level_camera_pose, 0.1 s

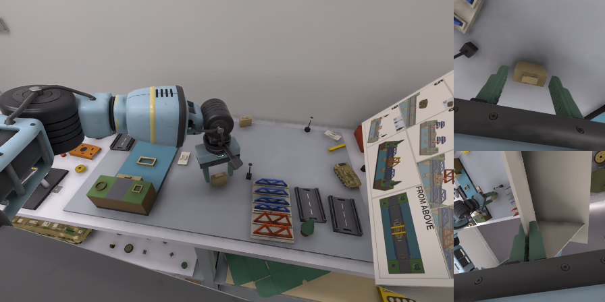R 461 148 229, -48 86 18, 81 51 -29, 3. L -24 503 386, 0 100 -1, -94 0 -33, 62. Base. Head 15 46. Camera 1403, 0 72 69, 100 0 0
R615537307452586518581551471003 L494626347500600499406500467062 B500500500 E500500

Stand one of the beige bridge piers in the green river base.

R615537307452586519581551471003 L494628346500600500406500467062 E499500
